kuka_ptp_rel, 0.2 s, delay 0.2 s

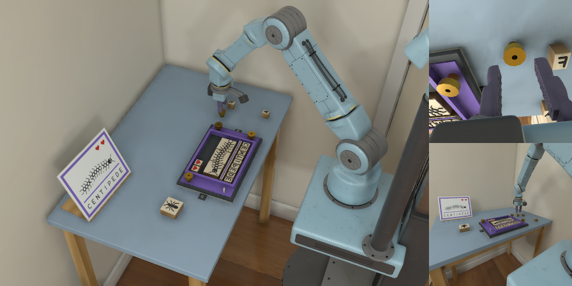R joints 19 43 1 100 -13 43 -31, 563 -168 53, 0 0 -100, 6 -100 0, 35. Torso joints 461. Base. Camera 34 1140 1331, 27 -64 -72, -92 -39 0

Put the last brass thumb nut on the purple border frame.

PTP_REL {A1 0.63, A2 1.28, A3 0.62, A4 0.06, A5 -0.61, A6 -1.54, A7 -1.89}
